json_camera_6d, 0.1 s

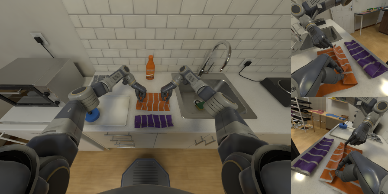R 147 26 715, 0 89 45, -100 -1 1, 0, tips 15 41 124, 16 55 125, 7 45 64, -10 43 57, -22 42 52. L -33 26 715, 0 89 45, -100 0 0, 0, tips 15 -39 126, 17 -52 126, 6 -45 64, -10 -42 57, -22 -42 51. Base. Head 0 52. Camera 1541, 0 -62 -79
{"right": {"position": [0.147, 0.026, 0.715], "rotation": [-0.007, 0.455, -0.891, -1.000, -0.006, 0.005], "gripper": 0.000, "thumb": [0.015, 0.041, 0.124], "index": [0.016, 0.055, 0.125], "middle": [0.007, 0.045, 0.064], "ring": [-0.010, 0.043, 0.057], "little": [-0.022, 0.042, 0.052]}, "left": {"position": [-0.033, 0.026, 0.715], "rotation": [-0.006, 0.454, -0.891, -1.000, -0.004, 0.005], "gripper": 0.000, "thumb": [0.015, -0.039, 0.126], "index": [0.017, -0.052, 0.126], "middle": [0.006, -0.045, 0.064], "ring": [-0.010, -0.042, 0.057], "little": [-0.022, -0.042, 0.051]}, "base": [0.000, 0.000, 0.000], "head": [-0.001, 0.900]}

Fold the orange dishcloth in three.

{"right": {"position": [0.147, 0.026, 0.730], "rotation": [-0.007, 0.484, -0.875, -1.000, -0.007, 0.004], "gripper": 0.000, "thumb": [0.016, 0.046, 0.122], "index": [0.017, 0.047, 0.122], "middle": [0.007, 0.045, 0.063], "ring": [-0.010, 0.043, 0.056], "little": [-0.021, 0.042, 0.051]}, "left": {"position": [-0.033, 0.026, 0.729], "rotation": [-0.006, 0.484, -0.875, -1.000, -0.004, 0.004], "gripper": 0.000, "thumb": [0.016, -0.051, 0.122], "index": [0.018, -0.041, 0.122], "middle": [0.006, -0.045, 0.064], "ring": [-0.010, -0.042, 0.057], "little": [-0.022, -0.042, 0.051]}, "base": [0.000, 0.000, 0.000], "head": [-0.001, 0.900]}
